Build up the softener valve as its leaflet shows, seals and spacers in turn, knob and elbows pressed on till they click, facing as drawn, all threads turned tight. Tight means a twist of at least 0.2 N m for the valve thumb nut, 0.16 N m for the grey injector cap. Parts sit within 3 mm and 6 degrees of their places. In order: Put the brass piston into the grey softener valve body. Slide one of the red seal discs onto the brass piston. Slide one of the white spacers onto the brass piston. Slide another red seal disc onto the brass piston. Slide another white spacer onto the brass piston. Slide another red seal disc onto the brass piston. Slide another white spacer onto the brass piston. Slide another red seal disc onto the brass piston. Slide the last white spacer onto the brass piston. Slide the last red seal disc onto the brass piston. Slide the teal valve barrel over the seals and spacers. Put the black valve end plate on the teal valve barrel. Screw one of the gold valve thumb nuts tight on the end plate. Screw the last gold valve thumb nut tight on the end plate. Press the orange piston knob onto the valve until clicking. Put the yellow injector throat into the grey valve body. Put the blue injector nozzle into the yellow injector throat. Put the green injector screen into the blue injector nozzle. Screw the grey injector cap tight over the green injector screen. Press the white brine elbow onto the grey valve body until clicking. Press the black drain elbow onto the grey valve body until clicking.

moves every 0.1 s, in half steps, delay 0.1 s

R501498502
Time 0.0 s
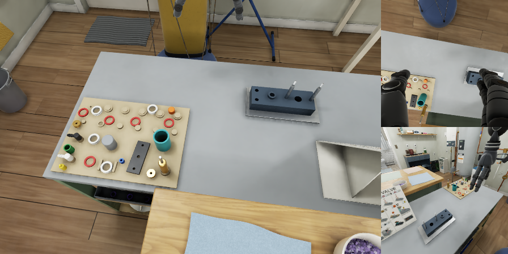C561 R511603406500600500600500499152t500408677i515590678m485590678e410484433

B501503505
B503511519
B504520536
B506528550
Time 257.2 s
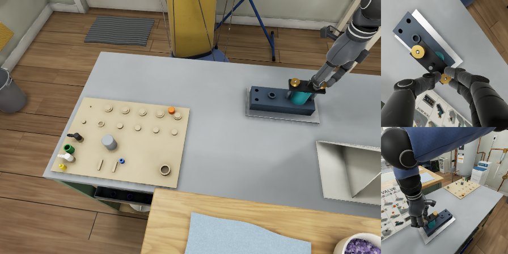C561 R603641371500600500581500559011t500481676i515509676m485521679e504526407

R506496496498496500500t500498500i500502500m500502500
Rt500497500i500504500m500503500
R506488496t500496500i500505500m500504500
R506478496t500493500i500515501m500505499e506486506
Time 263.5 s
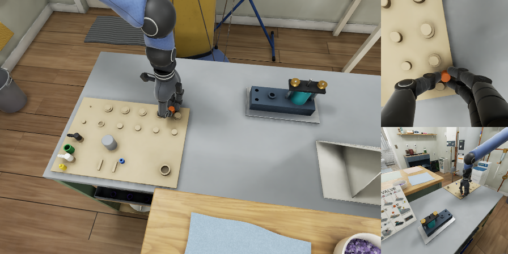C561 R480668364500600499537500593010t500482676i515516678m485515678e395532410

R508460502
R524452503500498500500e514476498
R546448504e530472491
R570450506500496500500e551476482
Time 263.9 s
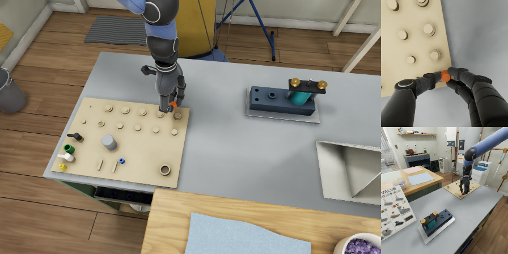C561 R485659364501600499536501593010t500482676i515516678m485515678e397527410

R584456507500494500500e563482478
R592460505500494500500e571484476
R596464505500494500500e577486475
R598466507500494500500e581488477
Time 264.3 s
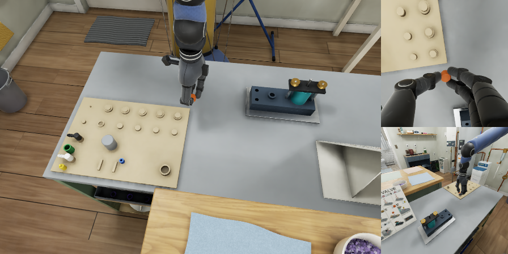C561 R505650366501600499532500595010t500482676i515515678m485515678e412522405

R598466507500494500500e581490479
R598464507500494500500e579486483
R598464507500494500500
R596466509500492500500
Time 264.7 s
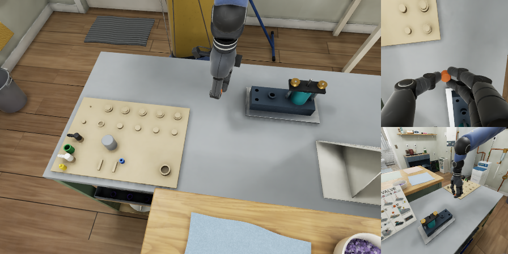C561 R526643367500600500528500596010t500482676i515515678m485515678e431518402

R598466507500492498500
R598466507500494498500e586488493
R596466507500494500500
R598464507498494500500
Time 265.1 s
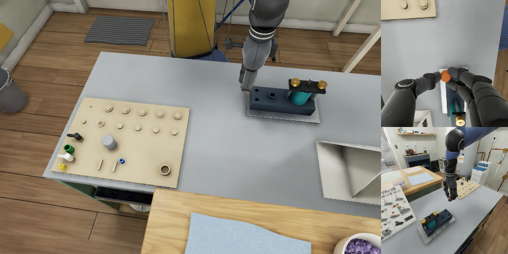C561 R548636368500600500523500597010t500482676i515516678m485515678e449514401

R598466509498494500500
R598466507498494500500
R598464507500494500500e594488511
R596464507500494500500
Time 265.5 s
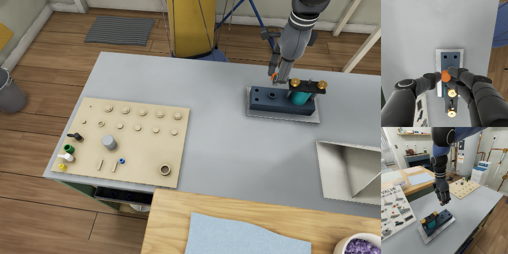C561 R569629370500600500518500598010t500483676i515516678m485515678e469512402

R596466507498494498500
R588478507498494498500
R578494505498494500500
R558510504498496500500
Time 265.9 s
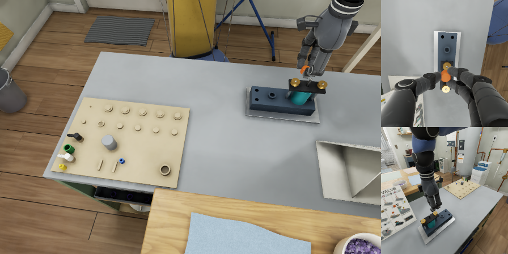C561 R588625371500600500514500599010t500483676i515516678m485515678e488511406

R538522505
R516522503
R506514502
R502504502
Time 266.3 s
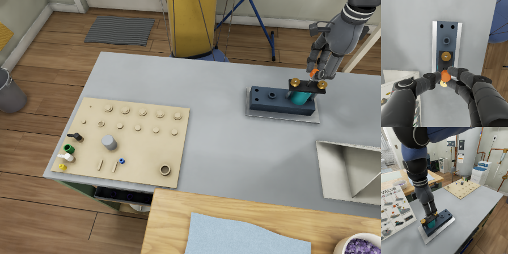C561 R593630371500600499513500599010t500483676i515516678m485515678e493515406

hold
hold
R500498502
hold
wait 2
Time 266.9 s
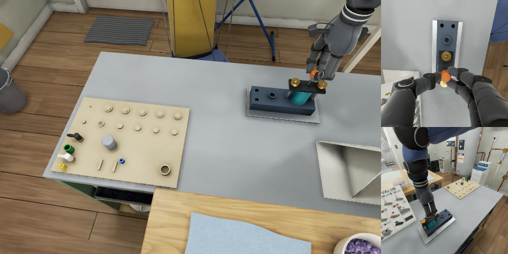C561 R593630371501600499513501599010t500483676i515516678m485515678e493515406

R500506502502498500500
R500514502504498500500
R500518502
R502514502e508512500
R502512502e508510500
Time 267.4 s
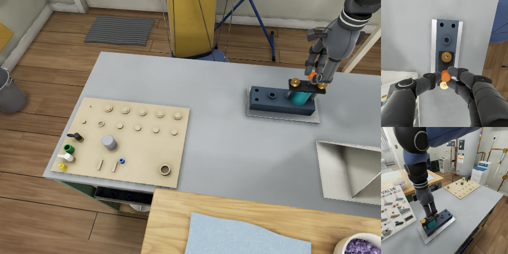C561 R593633371501600501512499599010t500483676i515516678m485515678e493517406

R500510504e506512498
R500508504e502512498
Re504508500
hold
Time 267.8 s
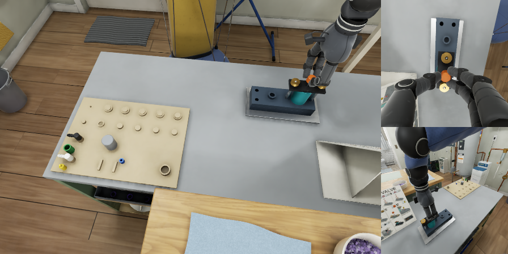C561 R593635371501600501512499599010t500483676i515515678m485515678e493518406

hold
R502506502
R502510502
R500514502
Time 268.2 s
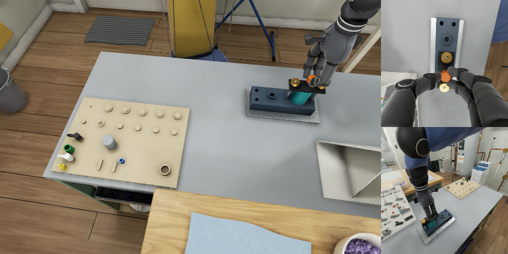C561 R593636371501600501512499599010t500483676i515515677m485515677e493518406

R500520502
Rt500521491i500481492m500482492
Rt500522490i500482493m500483493
R500508502
R500500504
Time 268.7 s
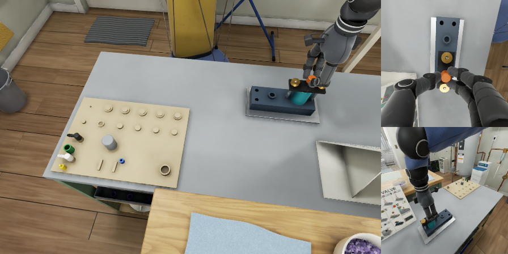C561 R593636371501600501512499599010t500483675i515515677m485515677e494519406

R500492504
R500488502
R500488502
R500488504
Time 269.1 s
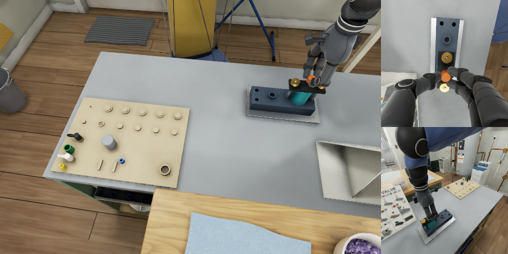C561 R593635370501600501512499599010t500483676i515516677m485515677e493518406

hold
hold
R502498504t500517493i500486495m500486495
R502502504t500506498i500495499m500495499
Rt500499500i500501500m500501500
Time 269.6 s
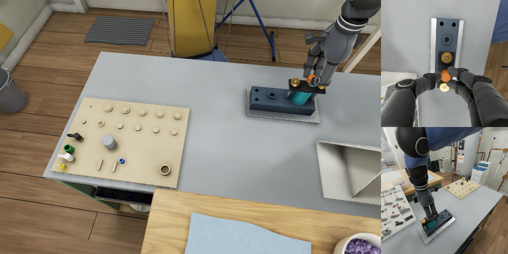C561 R593635371501600501512499599011t500482676i515516678m485515678e493518406

R500498502500502500500t500498500i500502500m500502500
Rt500497499i500503499m500503499
Rt500496499i500504499m500504499
R502490502t500494500i500507500m500507500
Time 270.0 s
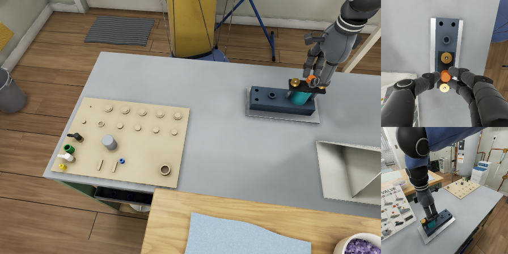C561 R593636371501600501513499599017t500479676i515518678m485518678e493518405

R502478502t500496501
R498460502t500498501i500503501m500504501
R490448500500502500500
R472446495500508500500e478460507
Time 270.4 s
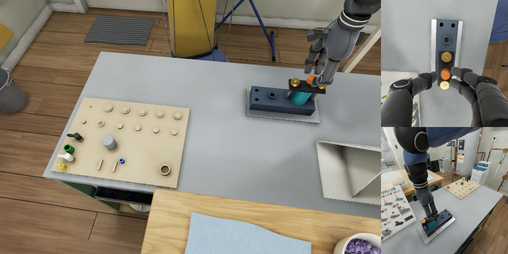C561 R593630371501600501513499599027t500474677i515524678m485524678e491514406

R452454488500514500500e468450507
R429474480500518500500e446468498
R411494475500522500500
R403506473500524502500
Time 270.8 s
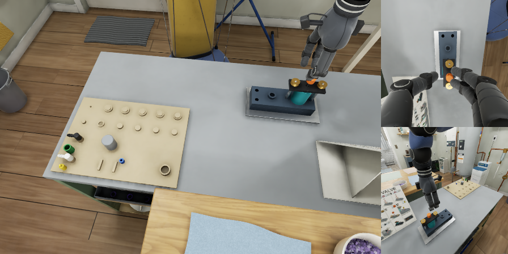C561 R580622367501600500524499597027t500475677i515524678m485524678e478506406

R401508473502526502500
R403510473502526500500
R403510473500526500500e424512490
R403510473500524502500e428508496
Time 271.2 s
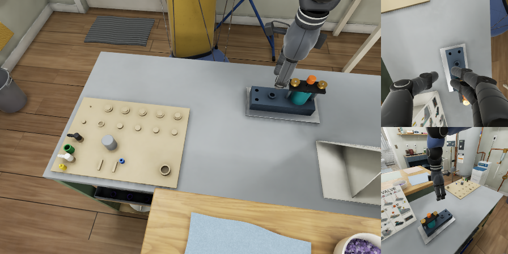C561 R558625360502600501543498590027t500475677i515524678m485524678e458509403

R403508473500524502500e428512496
R401510473500526502500e426520496
R403508471500526502500e426518500
R403510473500526502500e432518502
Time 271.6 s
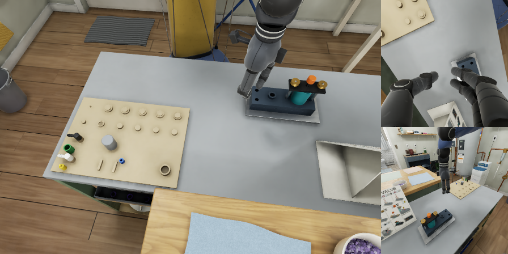C561 R536627353501600501560499580027t500475677i515524678m485524678e441511402

R403510473500524500500e430516504
R403510473500524500500e430518506
R401508473500526502500e436518508
R401510473500526502500e438518510
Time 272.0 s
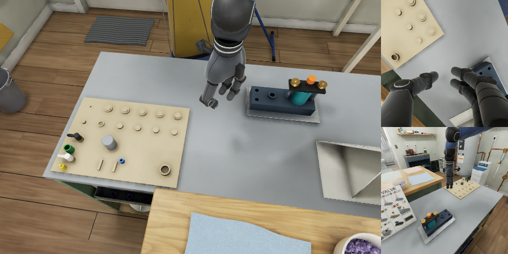C561 R515630346501600501574498568027t500475677i515524678m485524678e424513404

R403508471498526502500e440518510
R403508471498524502500e442518512
R403510473500524500500e444520512
R403510475500526500500e448520512
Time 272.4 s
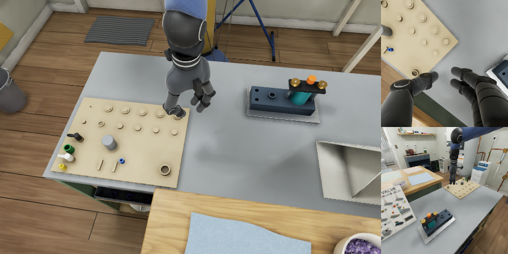C561 R493633339501600500585499552027t500475677i515524678m485524678e410517407

R403508473500526502500
R403508473500524502500
R403510473498524500500
R403510473498526500500e460518513
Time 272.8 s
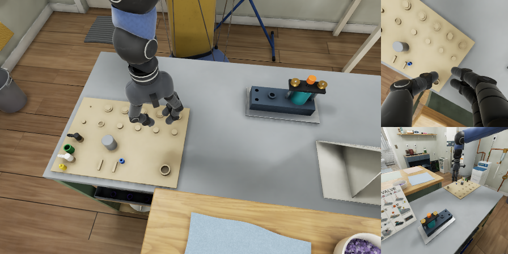C561 R471636332501600501594499535027t500475677i515524678m485524678e398520411

R403510473500526502500
R403508471500526502500
R403508473498524502500
R401508473498524502500e474518509
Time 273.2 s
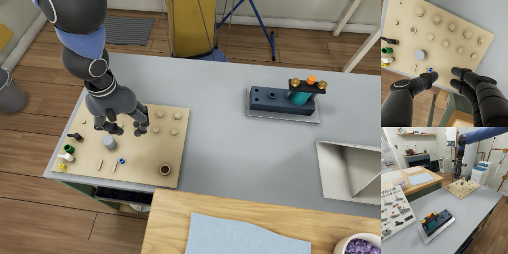C561 R449639325501600501599499515027t500475677i515524678m485524678e390524414

R403508473498526502500e480518507
R403508473498526502500e484524503
R401508473500526500500e486526502
R403508473498524500500e492524498
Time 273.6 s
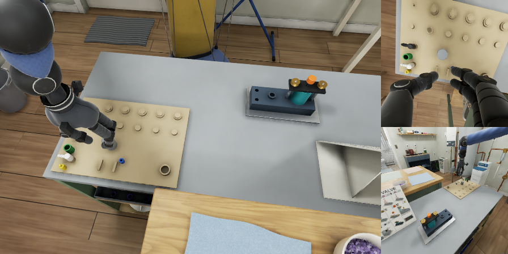C561 R427641318501600500600499496027t500475677i515524678m485524678e385527416

R403510473498524502500e498524496
R405510473498524502500e504528492
R411514475498524502500e508538488
R425526480498520502500
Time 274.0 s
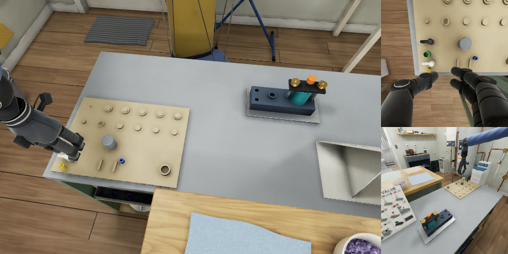C561 R406644311501600500597499478027t500475677i515524678m485524678e383532416

R444538486498516502500
R468544491
R486542496498504502500
R498530502
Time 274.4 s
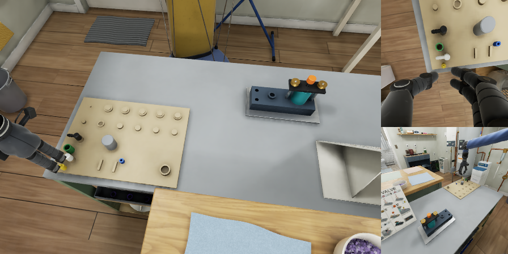C561 R395654308501600500595499468027t500475677i515524678m485524678e384539414

R500516504
hold
R502498504
hold
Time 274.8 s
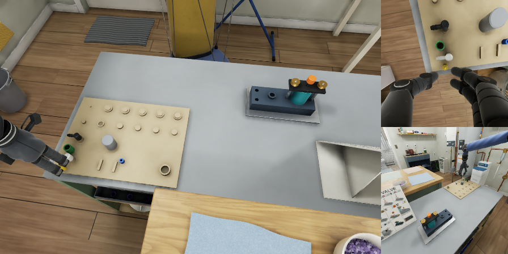C561 R395657308500600499595500468027t500475677i515524678m485524678e384541414

hold
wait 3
R500494504
hold
hold
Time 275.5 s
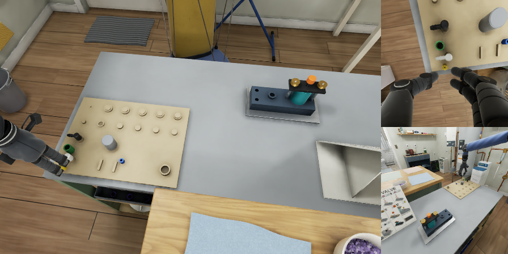C561 R395657308500600499595500468027t500475677i515524678m485524678e384541415

R502496504
hold
R502498504i500499500m500499500
R502508506t500504499i500496499m500496499
R504520506t500502500i500498500m500498500
R504532506t500505499i500496499m500496499
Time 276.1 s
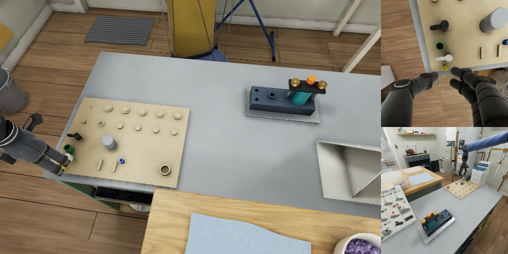C561 R395660308500600499595500468023t500477676i515522678m485522678e384542414

R502536506t500500501i500501500m500500501
R502530504t500499500i500501500
R502516502m500501500
R502506504t500499500
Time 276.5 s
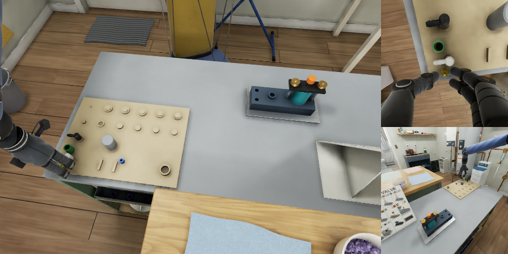C561 R395667308500600500595500468023t500477676i515522678m485522679e384546414

hold
hold
hold
Rt500505500i500496500m500496500
hold
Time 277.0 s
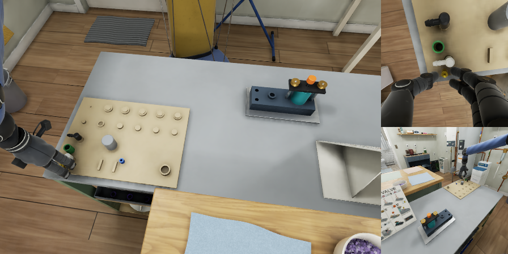C561 R395667308500600499595500468023t500476677i515522678m485522678e384546414

Rt500505500i500495500m500496500
Rt500505500i500495500m500496500
Rt500505500i500495500m500496500
Rt500505500i500495500m500496500
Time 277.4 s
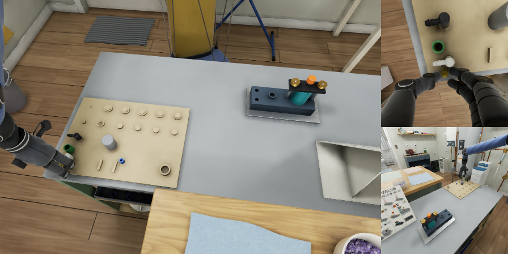C561 R395668308500600499595500468011t500483677i515516678m485517678e384546414

Rt500499500i500501500m500495500
Rt500499500i500501500
Rm500495500
Rm500495500
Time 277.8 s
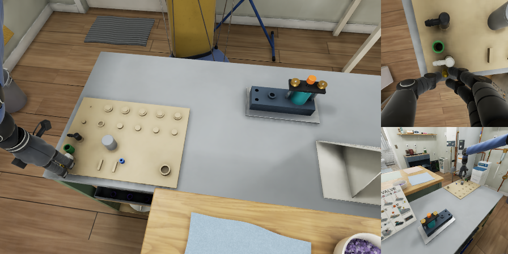C561 R395667308500600499595500468009t500483677i515517678m485512678e384546414

Rm500495500
Rt500503499i500497499m500500499
Rt500505498i500496499m500500499
Rm500500499
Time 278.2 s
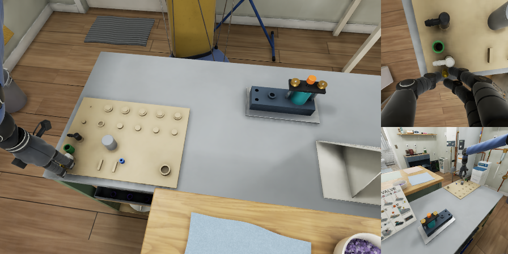C561 R395667308500600499595500468006t500484677i515516678m485508677e384546414

R502492504i500496499
R502486504
R502474504
R502462504
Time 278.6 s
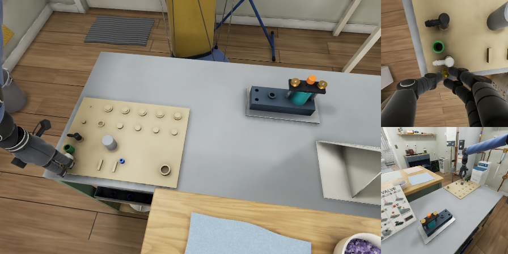C561 R395666308500600499595500468004t500485676i515516678m485508677e383545414

R510448508500496500500e514478494
R524436511500492500500
R543434517500486500500
R563444526502480500500
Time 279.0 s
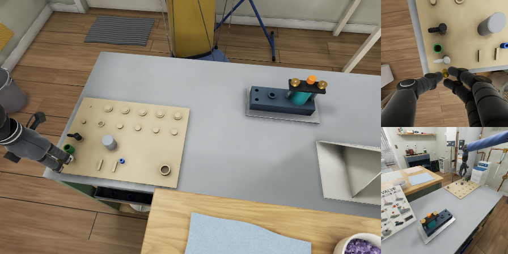C561 R399655310500600499596499472004t500485676i515516678m485508677e381537416

R581456531502474500500
R593468535502470500500e514476496
R601478539502468500500
R603480539500468500500
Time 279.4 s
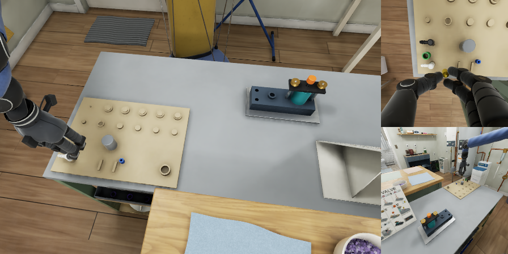C561 R417647316500600499600500492004t500485676i515516678m485508677e382530417

R599482539500468500500
R599480539502468498500e526486487
R601480539502468498500e532484485
R603480539502468500500e534486485
